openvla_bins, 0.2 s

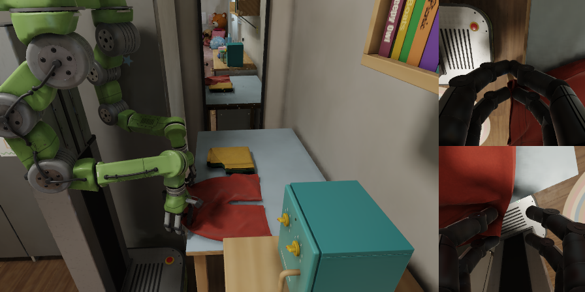R -132 273 889, 2 88 48, -36 45 -81, 31, tips 18 -23 147, 18 24 147, -18 24 147, -18 -23 147. L -137 152 1110, 13 87 48, 99 -13 -3, 0, tips 19 1 146, 18 -8 147, -18 -7 147, -18 8 147. Base. Camera 1444, -2 -88 -48

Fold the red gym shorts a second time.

128 120 123 128 128 128 72 128 127 128 128 129 128 128 129 128 128 127 128 128 128 128 128 128 128 0 128 128 128 128 128 128 128 128 128 128 128 128 128 128 128
